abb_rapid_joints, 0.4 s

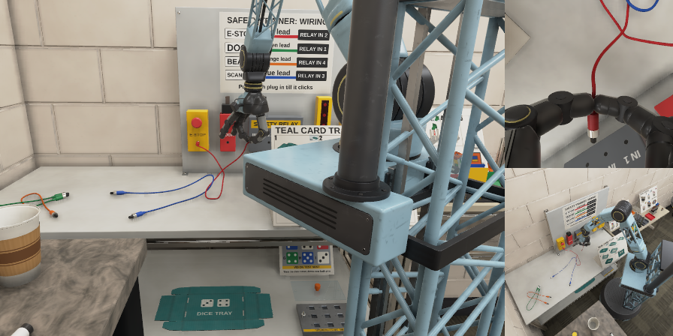R joints 6 30 -7 116 7 30 -31, 650 -124 177, 8 -2 -100, 97 22 7, 0, tips 0 -6 158, 30 112 167, 0 14 160, -30 112 167. Torso joints 582. Camera -358 591 474, 77 -56 -30, -58 -81 1
MoveAbsJ [6.0,30.4,-7.1,115.9,7.2,29.6,-31.0], vmax, fine, tool0;
g_MoveTo 0.0;
Set_thumb [0.0,-5.8,158.4];
Set_index [30.3,111.7,166.8];
Set_middle [0.0,14.2,160.3];
Set_ring [-30.3,111.7,166.9];
Set_torso [582.2];

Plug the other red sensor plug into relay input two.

MoveAbsJ [18.5,33.3,1.5,114.0,0.7,28.4,-57.2], vmax, fine, tool0;
g_MoveTo 0.2;
Set_thumb [0.0,2.2,152.4];
Set_index [30.3,107.9,169.5];
Set_middle [0.0,1.1,152.3];
Set_ring [-30.3,108.2,169.2];
